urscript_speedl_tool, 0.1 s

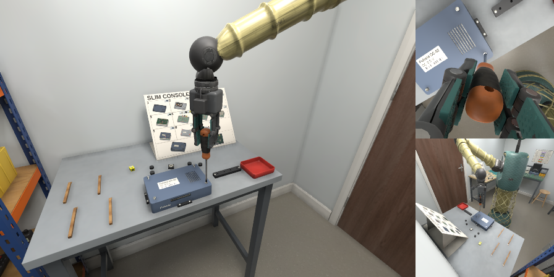R -3 255 518, 0 100 0, 92 0 -38, 31. Base. Camera 472, 0 44 90, 100 -1 0

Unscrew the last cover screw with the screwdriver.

speedl(in_tool([0.000, 0.000, 0.000, 0.00, 0.01, -1.92]), a=5)
rq_move(206)
set_base([0.000, 0.000, 0.00])
